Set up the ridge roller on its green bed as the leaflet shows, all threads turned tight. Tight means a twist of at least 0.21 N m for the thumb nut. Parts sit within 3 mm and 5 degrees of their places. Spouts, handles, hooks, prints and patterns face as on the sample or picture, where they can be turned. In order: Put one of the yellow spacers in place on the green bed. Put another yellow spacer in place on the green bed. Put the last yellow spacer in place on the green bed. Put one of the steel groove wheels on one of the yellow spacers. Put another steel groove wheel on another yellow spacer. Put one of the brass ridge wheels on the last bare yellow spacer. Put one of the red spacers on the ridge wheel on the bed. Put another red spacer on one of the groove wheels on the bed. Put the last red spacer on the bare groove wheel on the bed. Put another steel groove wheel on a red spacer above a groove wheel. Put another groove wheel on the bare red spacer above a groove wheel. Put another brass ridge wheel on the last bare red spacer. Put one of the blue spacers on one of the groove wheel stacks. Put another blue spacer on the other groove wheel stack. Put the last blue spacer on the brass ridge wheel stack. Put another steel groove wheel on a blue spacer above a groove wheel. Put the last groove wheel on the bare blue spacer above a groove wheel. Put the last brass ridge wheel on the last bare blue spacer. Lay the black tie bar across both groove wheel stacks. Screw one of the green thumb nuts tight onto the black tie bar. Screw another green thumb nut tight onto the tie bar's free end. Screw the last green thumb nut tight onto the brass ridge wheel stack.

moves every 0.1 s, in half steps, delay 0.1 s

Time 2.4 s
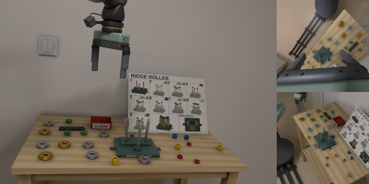C515 R481537441500600500418500558110e413477382

hold
B504496500
B513488500
B522479500
B525475500
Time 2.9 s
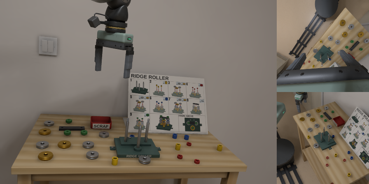C515 R491537443500600500419500558110e420477383

B520480500
B510491500
hold
B499501500
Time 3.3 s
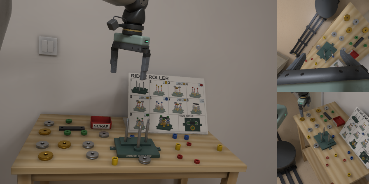C515 R496537444500600500418500558110e428477385

B500500500
B502498500
B503497500
B504496500
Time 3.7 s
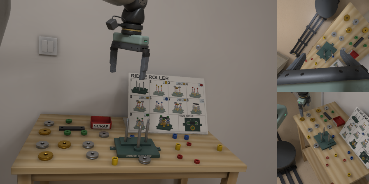C515 R497537444500600500419500558110e429477385

B504496500
B505495500
B506495500
B506495500
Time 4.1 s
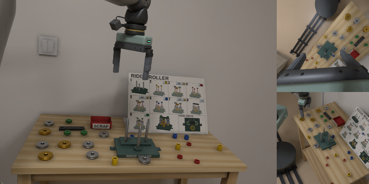C515 R500537445500600500419500558110e432477386

B505494500
B506494500
B507494500
B507493501
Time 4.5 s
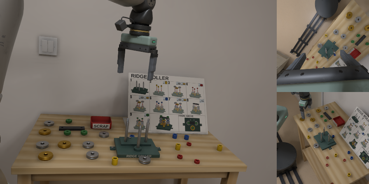C515 R504537446500600500419500558110e436477386

B507493501
B508493500
B508493500
B507492500
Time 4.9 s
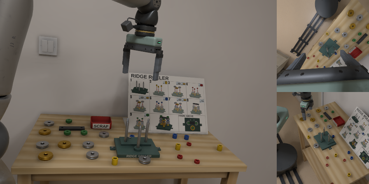C515 R508537447500600500418500558110e440477387

B507493500
B508493500
B507493500
B507493500
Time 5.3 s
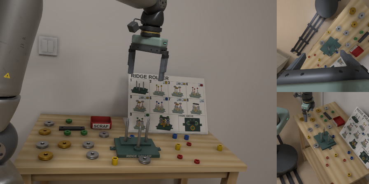C515 R513537447500600500418500558110e445477388

B507493500
B507494500
B506494500
B506494500
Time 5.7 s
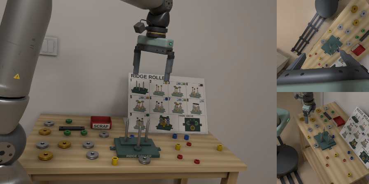C515 R517537448500600500418500558110e449477389

B506495500
B505495500
B504496500
B504496500
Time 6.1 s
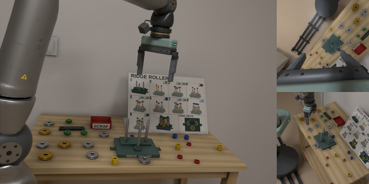C515 R520537449500600500418500558110e452477389

B503497500
B503498500
B502498500
hold
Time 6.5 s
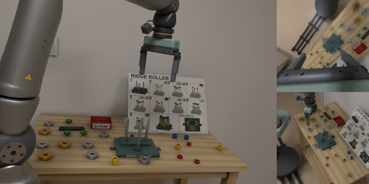C515 R521537449500600500418500558110e454477390

B501499500
hold
hold
hold
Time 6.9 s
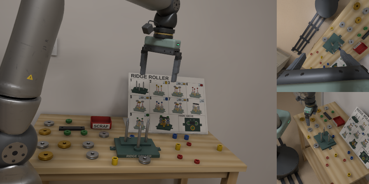C515 R522537449500600500418500558110e454477390

hold
hold
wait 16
R491522499500492500460
R480546498500484500460
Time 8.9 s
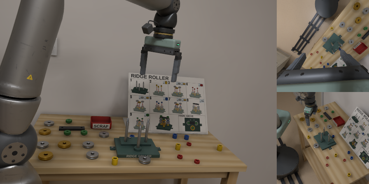C515 R521539449500600500417500556106e453476389

R470568497500476500460
R463584497500470500465
R459590496500468500500
R459590496500468500500
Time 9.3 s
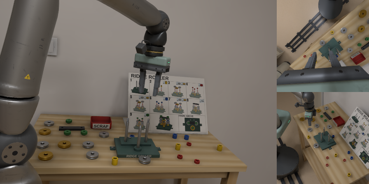C515 R513557448500600500407500537040e450476388

R461590496500468500500
R461590496500468500500
R461590496500468500500
R461590496500468500500
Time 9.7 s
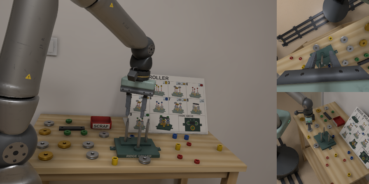C515 R504578447500600500401500512040e451476389

R461592498500468500500
R463592497500470500500
R467592496500474500500
R472588496502476499500
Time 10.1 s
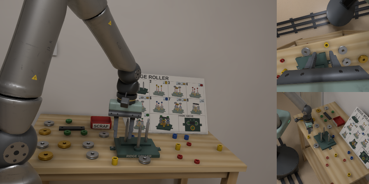C515 R496601446500600500401500487040e456478395

R480572498502484499500
R489552499500492500500
R496526501
R500508500
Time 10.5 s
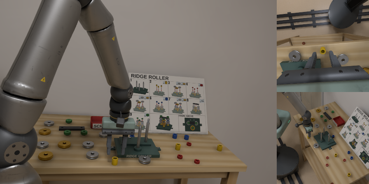C515 R493611446500600500402500481040e461481400

hold
hold
R500514500
R500530500
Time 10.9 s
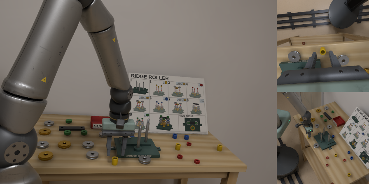C515 R493612446500600500402500481040e462481401

R501530502
R500518500
R500508500
hold
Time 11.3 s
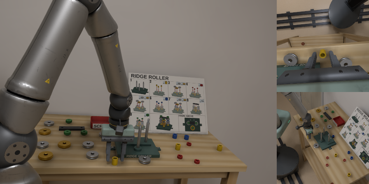C515 R493617446500600500402500481040e465483404

R500500500
R500500500500500500470
hold
hold
hold
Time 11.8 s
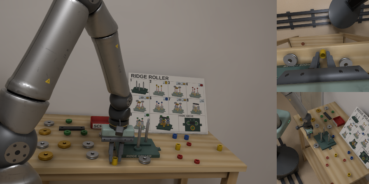C515 R493617446500600500402500481020e465483404

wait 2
R502478499
R503454503
R512436513
R523428526
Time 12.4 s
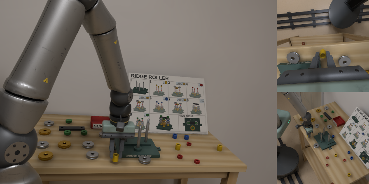C515 R494610447500600500402500481020e461480400

R534428540
R542434547
R549440554
R549446556
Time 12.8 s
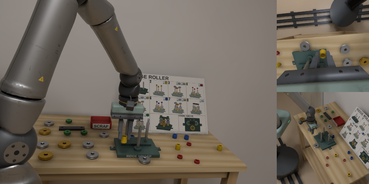C515 R502594456500600500402500481020e461480399

R547450556
R546456551
R535478537
R520500523
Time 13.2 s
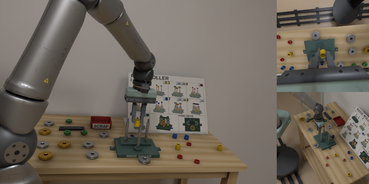C515 R513584468500600500402500481020e466483404

R507506510
hold
hold
hold
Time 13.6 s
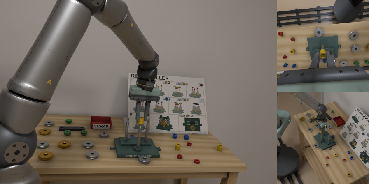C515 R514584470500600500402500481020e467484405

R502512499
R502524499
R500534500
R500540500
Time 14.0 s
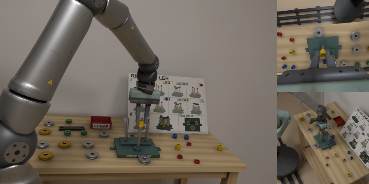C515 R514589470500600500402500481020e468485407

R500554500
R500566500
R500568500
R500562500
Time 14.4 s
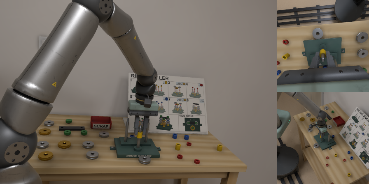C515 R514603470500600500402500481020e473489411

R498546501
R500528500
R500514500
R500506500500500500512
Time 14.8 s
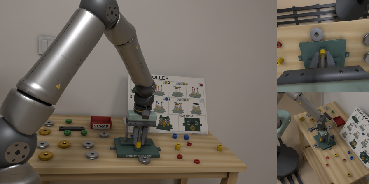C515 R514610470500600500402500481020e475491414

hold
hold
hold
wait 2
R500476500
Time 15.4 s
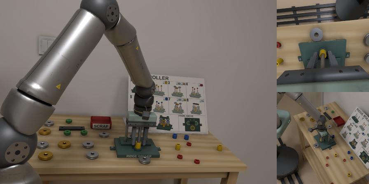C515 R514610470500600500402500481032e475491414

R500450500
R500426500
R500412500500500500508
R503404501
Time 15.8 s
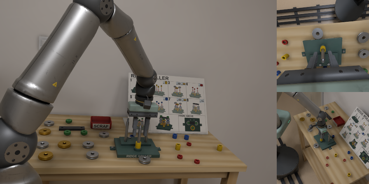C515 R514595470500600500402500481036e470486409

R512412505496500501500
R540448514487500500500
R567490525480500496500
R579526530478500497500
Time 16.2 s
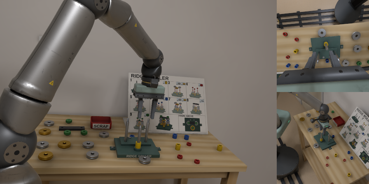C515 R523583473501600492402500481040e472488411

R578546528478500497500
R578554528477500495500
R576552528477500495500
R576552528477500495500
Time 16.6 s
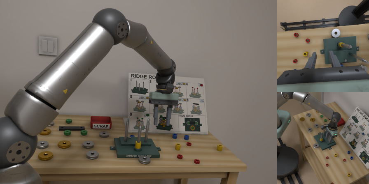C515 R542595480504596472402499482040e484506428

R578552528479500494500
R574552527480500496500
R568550522482500495500
R543546516488498495500
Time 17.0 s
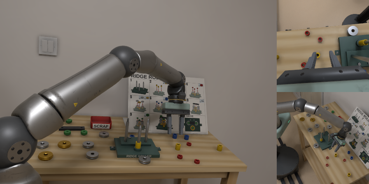C515 R556605485507591459402499482040e494533442

R519534507
R507516502499500498500
R503506501
hold
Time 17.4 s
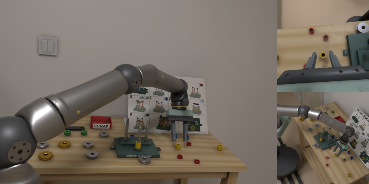C515 R559610486508590457402500482040e496540444

hold
R501514502
R500528500
R500534500
